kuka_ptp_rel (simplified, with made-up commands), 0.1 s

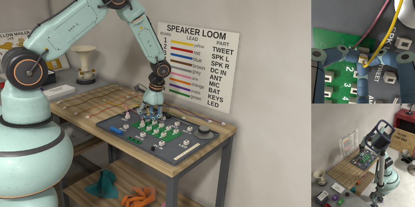R joints 15 44 102 20 37 -13, 463 -84 21, -5 20 -98, 94 -32 -11, 2, tips 0 -13 132, 5 9 132, -4 2 129. Torso joints 306. Base. Camera -412 -900 603, 69 61 -39, 67 -74 2

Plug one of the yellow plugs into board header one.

PTP_REL {A1 -0.35, A2 -0.50, A3 1.01, A4 -0.47, A5 -1.79, A6 -0.50}
GRIP(0.3)
SET_middle({middle_x 1.4, middle_y -0.6, middle_z -0.6})
